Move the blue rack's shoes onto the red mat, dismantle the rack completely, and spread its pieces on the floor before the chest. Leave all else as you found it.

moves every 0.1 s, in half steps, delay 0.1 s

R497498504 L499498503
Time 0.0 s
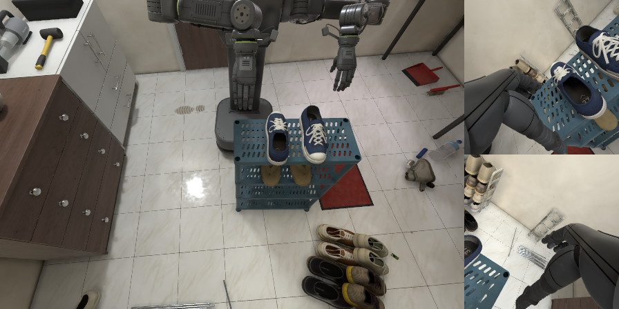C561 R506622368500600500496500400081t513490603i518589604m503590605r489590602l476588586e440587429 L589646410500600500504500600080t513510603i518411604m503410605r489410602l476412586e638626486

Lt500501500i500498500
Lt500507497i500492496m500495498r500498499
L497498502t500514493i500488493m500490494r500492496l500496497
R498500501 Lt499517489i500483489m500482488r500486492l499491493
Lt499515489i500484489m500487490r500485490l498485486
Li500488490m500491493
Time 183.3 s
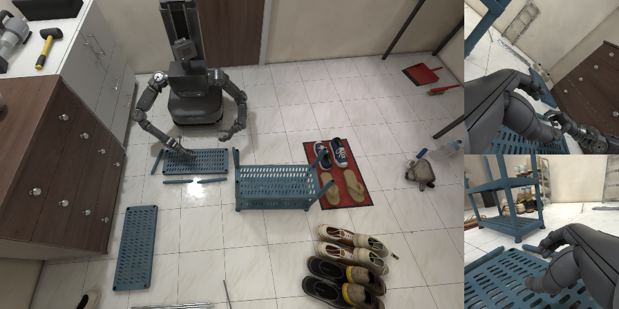C561 R415855448580558514531479408038t512514604i520564605m505565606r492534555l482533550e316803499 L463828471400500491491500600055t513495605i520427606m505427606r492466556l482467550e503836572

R564480561524498457500
R566480560526502456500
R568482560527506458500
R570482559526510460500
R569482558526514460500e536578539
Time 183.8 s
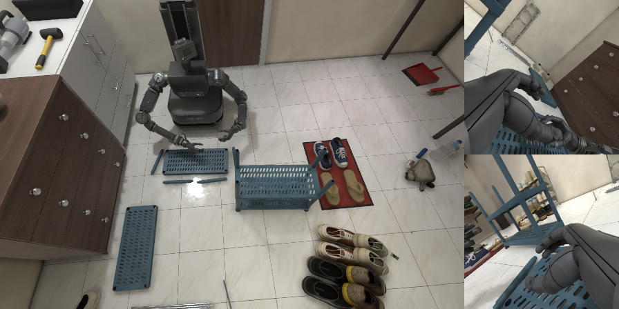C561 R430850461594527521525487404038t512514604i520564605m505565606r492534555l482533550e321811500 L463828471400500491491500600055t513495605i520427606m505427606r492466556l482467550e503836572

R570482559527518462500
R565484555524520466500
R548488540517514477500
R525494520509508488500
hold
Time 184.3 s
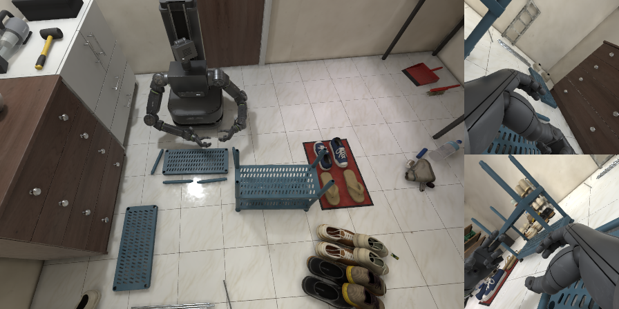C561 R443846471599501513513499401038t512514604i520564605m505565606r492534555l482533550e329826509 L463828471400500491491500600055t513495605i520427606m505427606r492466556l482467550e503836572

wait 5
R498500501
hold
hold
hold
B500501500
B502506500
B504512500
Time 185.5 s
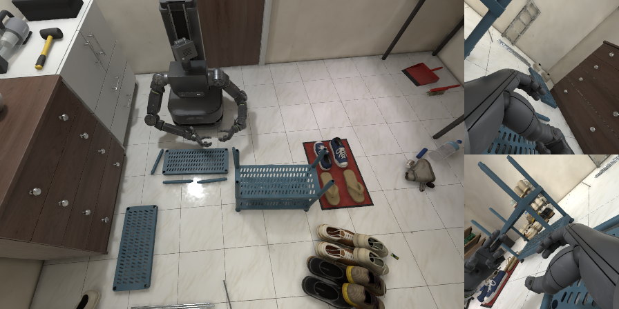C561 R444846472599500512512500401038t512514604i520564605m505565606r492534555l482533550e330828510 L464828471400500491491500600055t513495605i520427606m505427606r492466556l482467550e503836572

B505519500
B507525499
B509531499
B511537500
B512542500
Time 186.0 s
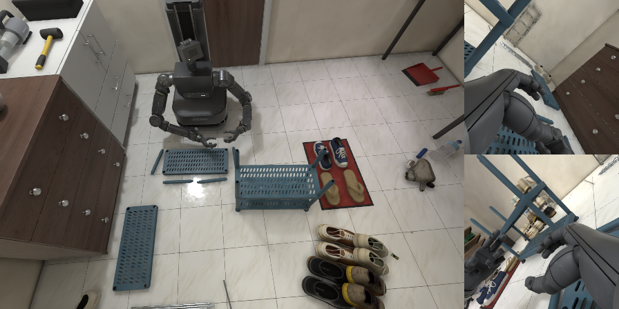C561 R455846469599500512512500401038t512514604i520564605m505565606r492534555l482533550e342828507 L475828468400500491491500600055t513495605i520427606m505427606r492466556l482467550e515836569

B513547499
B514551499
B516555499
B517559499
B518563500
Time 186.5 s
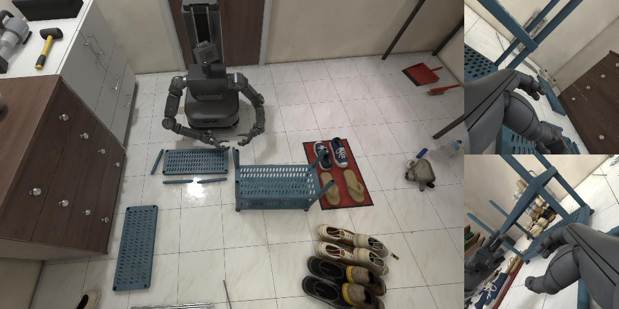C561 R478846462599500511511500401038t512514604i520564605m505565606r492534555l482533550e368828501 L498828462400500491491500600055t513495605i520427606m505427606r492466556l482467550e541836562

B518565500
B519566499
B520568499
B520569499
B519569499
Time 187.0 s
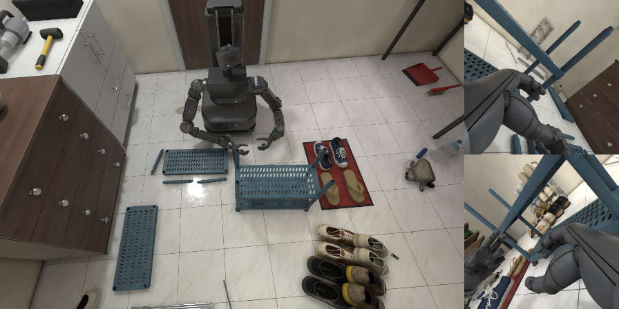C561 R514846453599500511511500401038t512514604i520564605m505565606r492534555l482533550e404828491 L534828452400500491491500600055t513495605i520427606m505427606r492466556l482467550e578836552

B519568499
B519567499
B519566499
B519564499
B518561499
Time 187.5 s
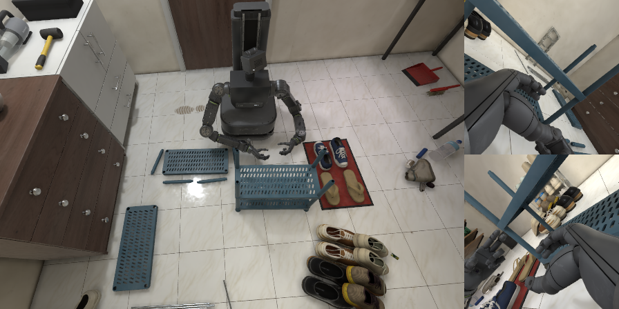C561 R555846442599500511511500401038t512514604i520564605m505565606r492534555l482533550e442828482 L575828441400500492492500600055t513495605i520427606m505427606r492466556l482467550e616836542

B516557499
B515553500
B514549500
B513544499
B511539499
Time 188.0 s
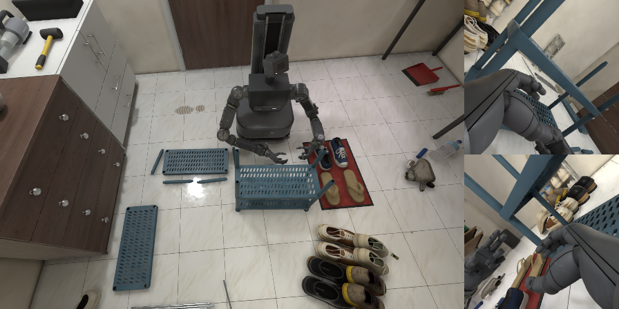C561 R583846434599500511511500401038t512514604i520564605m505565606r492534555l482533550e473828473 L603828433400500492492500600055t513495605i520427606m505427606r492466556l482467550e647836533

B509534500
B508528500
B506522500
B504515500
B503509500
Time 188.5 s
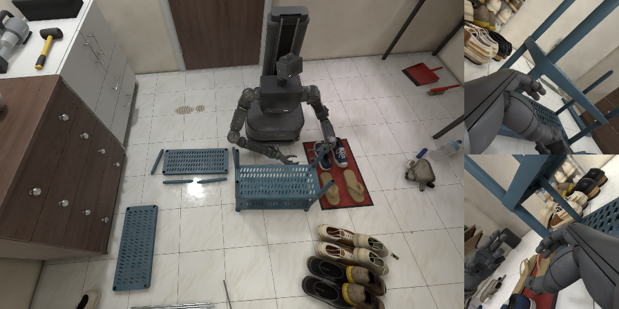C561 R603846428599500510510500401038t512514604i520564605m505565606r492534555l482533550e490828468 L623828427400500492492500600055t513495605i520427606m505427606r492466556l482467550e664836528

hold
hold
hold
hold
R494514464512508500500t500496500i500504500m500504500 L506500467498494492500t500498500i500502500m500502500
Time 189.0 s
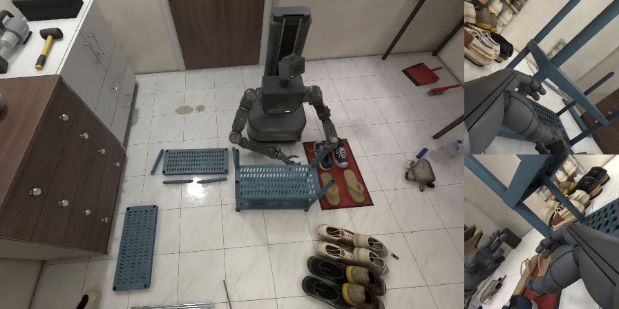C561 R605846427599500510510500401038t512514604i520564605m505565606r492534555l482533550e493828468 L625828427400500492492500600055t513495605i520427606m505427606r492466556l482467550e666836527

R488530429521518500500t500494500i500506500m500506500 L513502433495488487500t500497500i500501500
R488540401522528502500 L515502409495480487500t500488499i499505500m500506499r500500498l500499498
R496540395514532501500 L514500403496474493500t500498500i500501500m500501500r500501500l500499500
R513532401499534503500e569510484 L503498407499474503500t500492499i500505499m500504499r500500499
R531524416486530503500e585510484 L488496417504478511500t500505500i500499500m500498500r500500501l500500501
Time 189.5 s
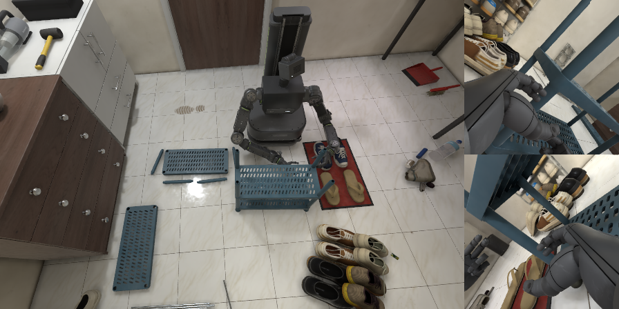C561 R604852413600500498498510401049t512509604i520570605m505571606r492534555l482533550e497829467 L628828413402506483483503599044t513487605i520431606m505431605r492466555l482467549e667837518

R550514442480522502500e590508484 L468496440504484511500t500504500
R563506465483514503500 L451498461502490508500
R571502479 L441498476
R570498486496504500500 L440498483
R550498490 L459498489
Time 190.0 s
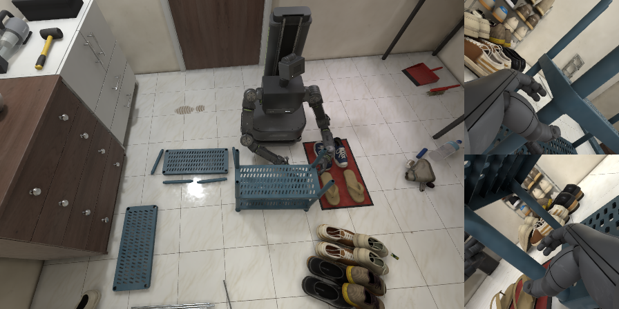C561 R614855401599500484484501401050t512508604i520570605m505571606r492534555l482533550e515830464 L621828401404500473473500596049t513492605i520430606m505430605r492466555l482467550e662839508

R528498496 L478498494
hold
hold
L498498501
hold
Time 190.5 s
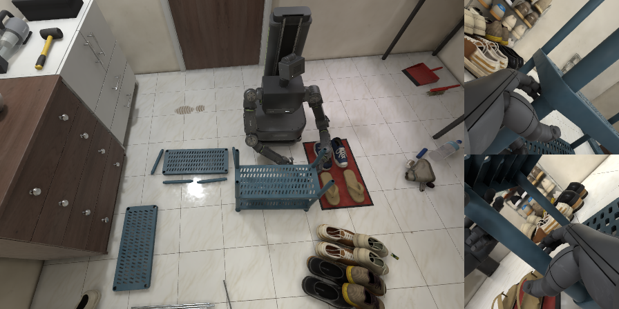C561 R621855399599500483483500401050t512508604i520570605m505571606r492534555l482533550e522830463 L616828399404500472472500596049t513492605i520430606m505430605r492466555l482467550e661840507

Rt500506500i500495500m500495500
hold
Ri500495500m500495500
Rt500504500i500495500m500494500
Rt500504500i500495500m500495500
Rt500504500i500495500m500494500
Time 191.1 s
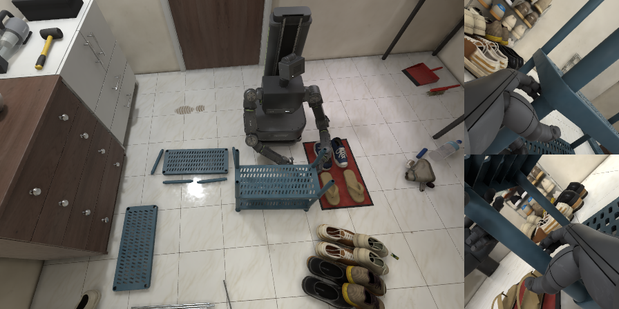C561 R621855399599500483483500401038t512514604i520565605m505565606r492534555l482533550e522830463 L616828399404500472472500596049t513492605i520430606m505430605r492466555l482467550e661840507

Rt500504500i500495500m500494500
Rt500504500i500495500m500494500
Rt500504500i500495500m500494500 Lr499500501
Rt500504500i500495500m500494500
Rt500504500i500495500m500494500
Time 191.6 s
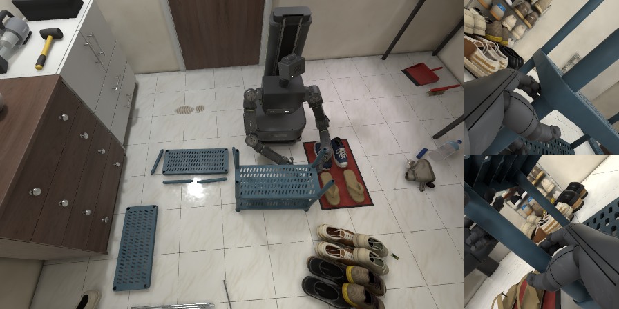C561 R621855399599500483483500401025t513519604i520558605m505557606r492534555l482533550e522830463 L616828399404500472472500596049t513492605i520430606m505430605r492466555l482467550e661840507

Rt500504500i500495500m500494500
Rt500504500i500495500m500494500
Rt500504500i500495500m500494500
Rt500505500i500499500m500499499
Rt500507498i499496498m500496497 Lr501500501
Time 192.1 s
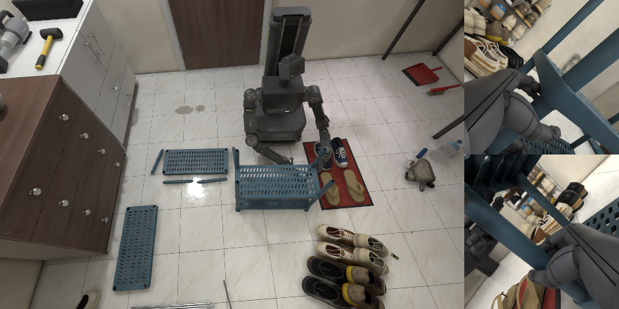C561 R621855399599500483483500401013t513524605i520551606m505549606r492534555l482533550e522830463 L616828399404500472472500596050t513492605i520430606m505430605r491466555l482467550e661840507

Rt502521492i498489495m499489494r500500498l500500499
Rt504532484i497482492m499483490l500500498
Rt505533482i497482492m499482490r500500498l501500498 L498492501
Rr500500498l501500498 L500478500
Rr500500498l501501498 L500466500r500500499
Rt504531483r500500498l500500498 L500460500
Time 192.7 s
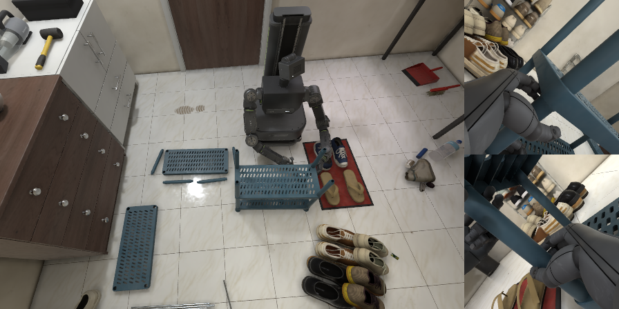C561 R621855399599500483483500401004t513529603i520548604m504545604r492535553l482533548e522830463 L616827399404500472472500596050t513492605i520430606m505430605r492466556l482467550e662839506

Rr500500498l500500498 L500462500
L500470500i504499500
Rt502530484m499487492r500501498l500500498
hold
Li502500499
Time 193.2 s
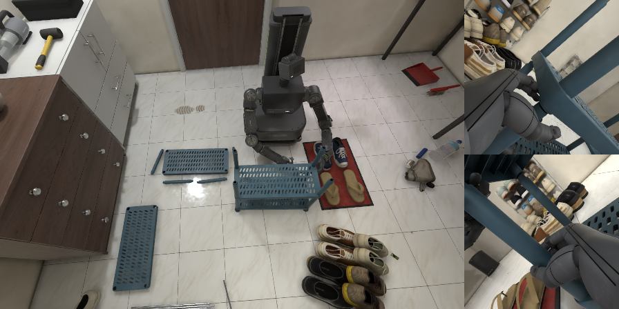C561 R621856399599500483483500401003t514530603i520547604m505544604r492536550l482534545e522830463 L616821399404500472472500596050t513492605i519429606m505429605r492466555l482467550e665837505

hold
Rt502523489i497488495m498490494l500501499 Lt500502500i502497500m500497500
Rt500508497i499496498m499496498l500501500 L501506502
Rt500499500i501500500m499500500l500500501 L501512502i501496500
Rt500499500i501501500m499501500l500499501 L500518500
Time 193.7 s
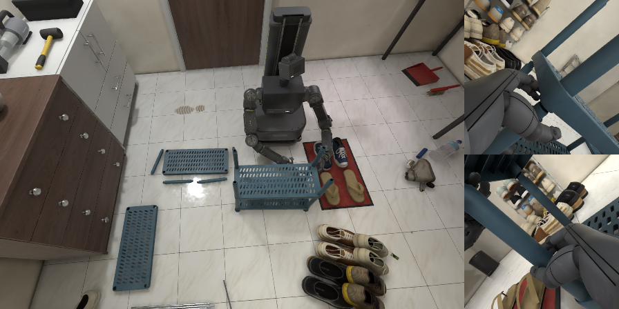C561 R621856399599500483483500401004t513529603i519548604m506544604r492537548l482534544e522830463 L616822399404500473473500596054t513494605i521427605m505427605r492466555l482467550e665837505

Rt500499500i500502500m500502500 L500520500t500501500i500498500
Rt500499500i500502500m500502500 L500522500
Rt500495500i500506500m500508499r500500501 L499522503i499501500
Rt500487501i500513501m500518500r500499503l501500503 L504520503
R494498501t500482501i500518501m500523500 L509516504
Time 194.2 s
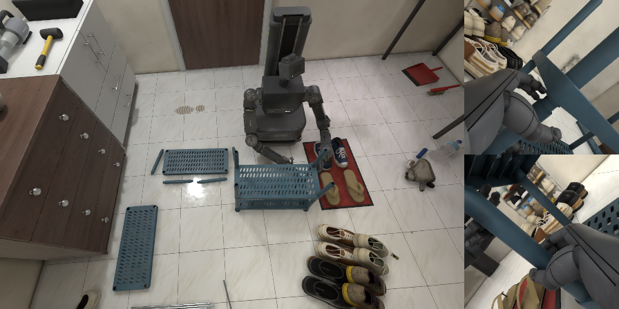C561 R621855399599500483483500401014t513525603i520553604m506549604r492537549l482533544e522830463 L616826399404500472472500596055t513494605i521426605m505427605r492466555l482467550e662839506

R464498506t500481501i500519501m500521501r500498505 L517508506
R432498510501498502500t500489500i500512500r500499502 L525502507
R408498515509494504500t500495500r500500502l500500501e398496507 L528500509
R402498521517490506500r500500502l500500501e384484506 L530498508
R392498528525486509500l500500501e371468503 L531498510
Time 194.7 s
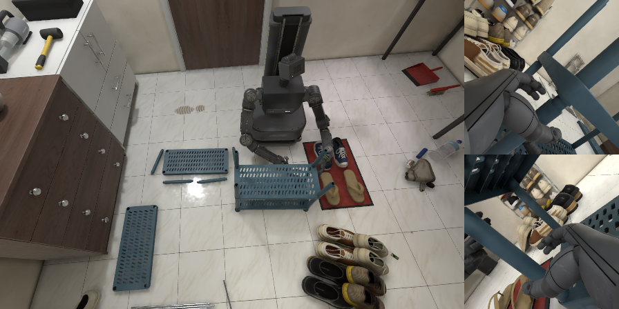C561 R609855401599502484484503401054t513506604i520573605m506573605r492535553l482533548e512831464 L620828400404500472472500596055t513494605i520427605m505427605r492466555l482467550e662839508

R384498538532482512500l500500501e364450503 L530498508
R373496544532480512500r500499501l500500501e362436507 L531498510
R371496547532480512500l500500501e366432518 L532496507
R369496548526484510500l500500501e376434533 L529490507500502496500
R369494548524486510500e385440548 L525482504499504494500
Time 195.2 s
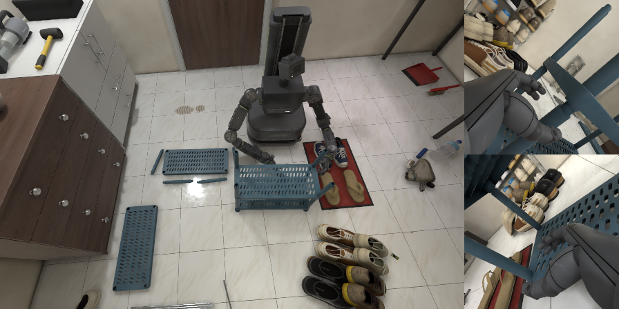C561 R587856408599512496494522403055t513506604i520573605m506574605r492534555l482533549e484820465 L626828402404500472472500596055t513494605i520427605m505427605r492466555l482467550e664838510

R366492548521488509500 L521472500498504492500
R367490545520488507500 L517466497499506494500
R366488543518490508500 L513460495499506494500
R364488540517490506500 L510460494500506496500
R365484537516490507500 L507458496
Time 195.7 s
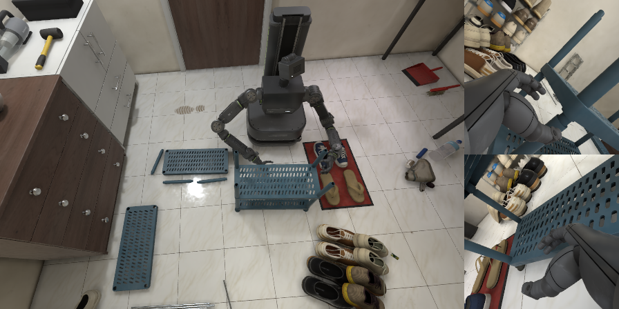C561 R556855419598519507499538407055t513506604i520573605m506574605r492534556l482533550e462809479 L631822402403505476476502597055t513494605i520427605m505427605r492466555l482467550e669835509

R363482533513492507500 L505460497501504497500
R363476529512494505500 L504458495499506498500e526476485
R363474522509494504500 L503458496499506498500e525476484
R364470515509494504500 L503458496500506500500
R362464508507496505500 L501458497500506500500
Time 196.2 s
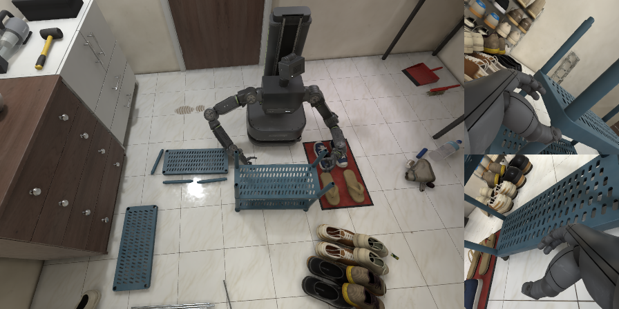C561 R529851425597522513501546411055t513506604i520573605m506574605r492534556l482533550e450801498 L632814401402507479480503598055t513494605i520427605m505427605r492466555l482467550e674830506

R363458501506498503500 L501458497500506500500
R366454490504498503500 L501460497
R370448481503500501500 L499458498501504502500
R375442469501502502500 L499458498501506502500
R382434458e496472489 L497458499
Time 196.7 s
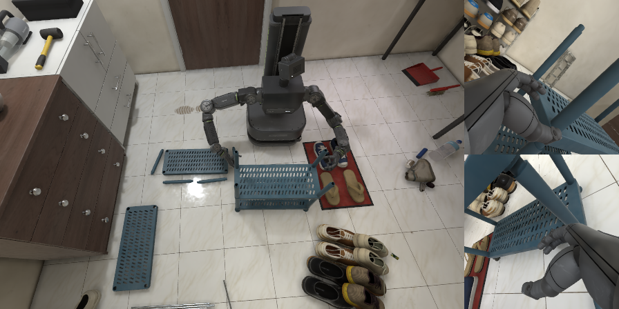C561 R501843425596524515501550413055t513506604i520573605m506574605r492534556l482533550e445789504 L632806401402507483483502599055t513494605i520427605m505427605r492466555l482467550e678826502

R392428446497504502500e501492481 L497460499501506502500
R403424433493506499500e507510471 L496460500499506503500
R416420423492508498500 L493460499499506503500
R432418412489510497500 L491460500500506504500
R446418404486510496500 L488462500500506504500
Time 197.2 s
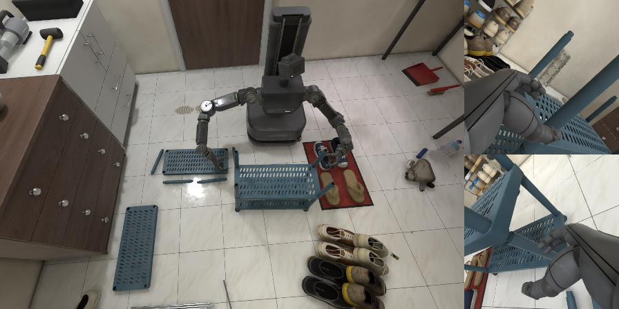C561 R477826411596525511498547412055t513506604i520573605m506574605r492534556l482533550e445787500 L631796401401505488488502599055t513494605i520427605m505427605r492466555l482467550e680823499

R462418395484512495500 L485466502501506506500
R475418390483514494500 L482472501502506508500
R490418389481516495500 L479482500
R501420387478518494500 L477492499500502504500
R516422386475518491500 L474498499
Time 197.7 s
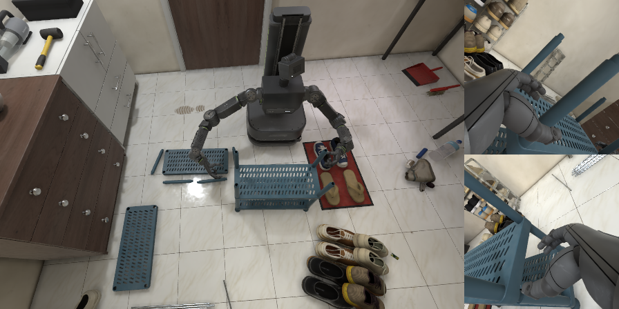C561 R470809388598522500492536407055t513506604i520573605m506574605r492534556l482533550e452793483 L627790401400501492492500600055t513494605i520427605m505427605r492466555l482467550e680821495

R527426384474520490500 L474498499
R542432387468522488500 L474498499
R552440393465526487500e547504441 L474498499
R562452406463526487500e542518460 L474498499
R568464421463526487500e538532474 L474500499
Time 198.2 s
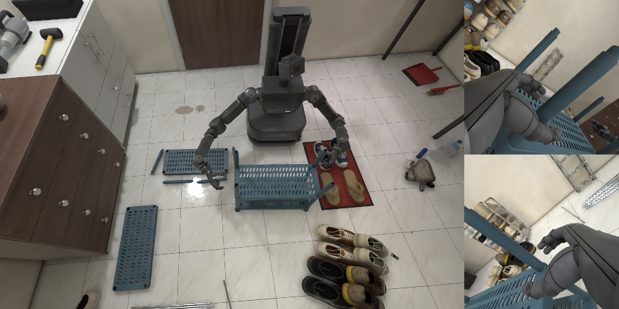C561 R475795367598513484482519403055t513506604i520573605m506574605r492534556l482533550e463792466 L622790400400500492492500600055t513494605i520427605m505427605r492466555l482467550e679822493

R574478440468522488500e532540484 L475500500
R578488456475518489500 L475498500
R584496466 L479498500
R583498472 L484498500
R560498480 L490500499
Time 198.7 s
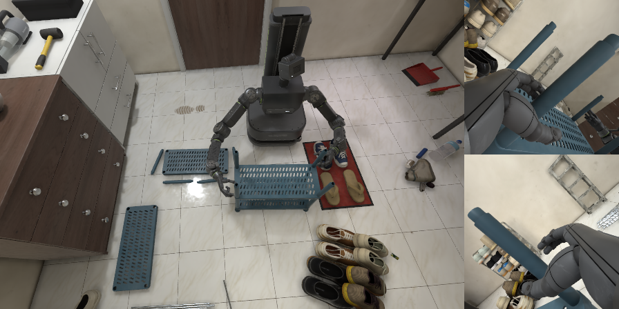C561 R493790353595501469469500405055t513506604i520573605m506574605r492534556l482533550e470799462 L616790400400500492492500600055t513494605i520427605m505427605r492466555l482467550e679822492

L496498500
hold
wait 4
R503498501
L501500502
hold
